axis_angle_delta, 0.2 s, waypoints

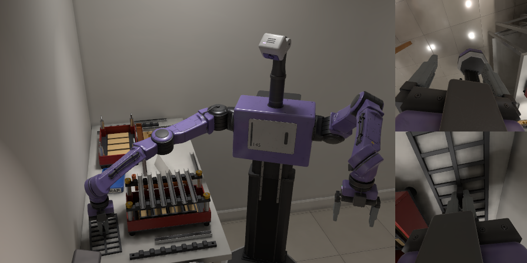R 587 -583 905, 0 0 -100, 51 -86 0, 11. L 601 301 1162, 0 0 -100, 0 -100 0, 94. Base. Camera 1667 109 1975, -85 -24 -46, -27 96 -1

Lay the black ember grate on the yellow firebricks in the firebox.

right position: 0.0 0.0 0.0; gripper: 0.0
base: 0.0 0.0 0.0
